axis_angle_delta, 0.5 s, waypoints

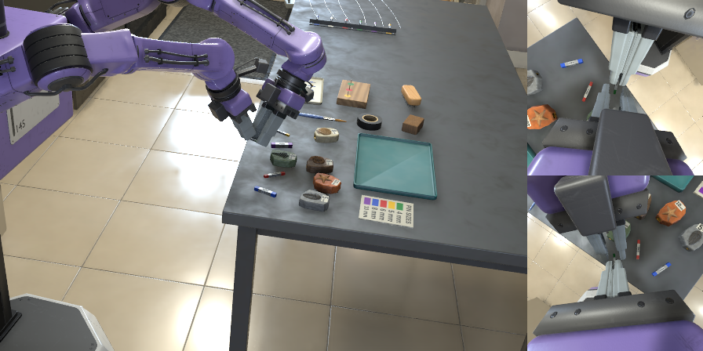R 549 136 942, 31 37 -88, 76 -65 0, 3. L 571 163 920, -33 -41 -85, -77 64 -1, 22. Camera 847 -1164 1641, -16 84 -52, 97 24 8

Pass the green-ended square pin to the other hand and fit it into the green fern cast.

right position: -0.5 0.8 -0.5; rotation: 0.36 -0.35 -0.87 4.7; gripper: 0.0
left position: 2.5 2.3 0.3; rotation: 0.14 -0.07 0.99 18.7
